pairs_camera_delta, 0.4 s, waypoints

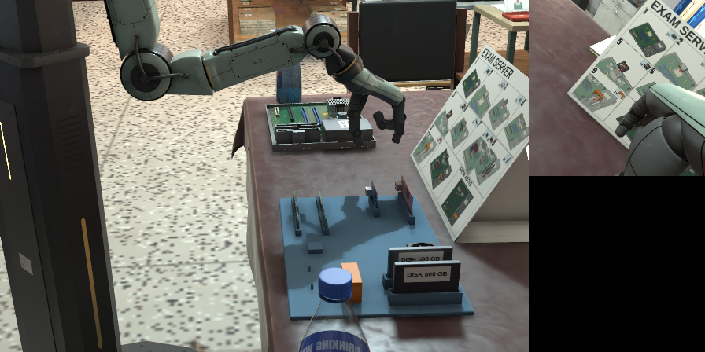R 238 -81 1488, 5 91 41, 99 -11 12, 40, tips 19 15 148, 20 97 150, 8 52 89, -13 48 80. Base. Camera 1398, -2 -92 -40

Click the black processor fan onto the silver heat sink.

position x=+15 y=+66 z=-126 rotation rx=-0.4 ry=+2.9 rz=+1.3 grip=+1 thumb thumb_x=+0 thumb_y=+0 thumb_z=+0 index index_x=+0 index_y=+0 index_z=+0 middle middle_x=+0 middle_y=+0 middle_z=+0 ring ring_x=+0 ring_y=+0 ring_z=+0 | base forward=+0 left=+0 turn_left=+0.0
